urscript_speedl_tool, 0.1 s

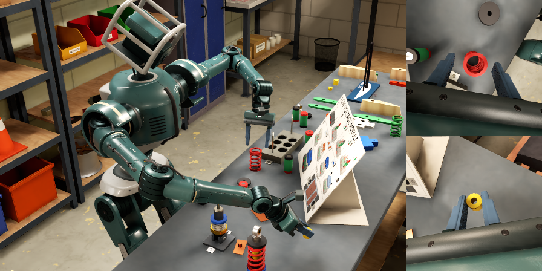R 280 988 1209, 71 69 17, 23 0 -97, 24. L 174 952 1684, -11 94 -33, -95 0 32, 64. Base. Camera 1067, -2 48 88, 100 3 0

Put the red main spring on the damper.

speedl(in_tool([0.028, -0.064, -0.221, 0.08, 0.02, -0.11]), a=5) # right
rq_move(209) # right
speedl(in_tool([0.000, 0.000, 0.000, 0.00, 0.00, 0.00]), a=5) # left
rq_move(107) # left
set_base([0.000, 0.000, 0.00])
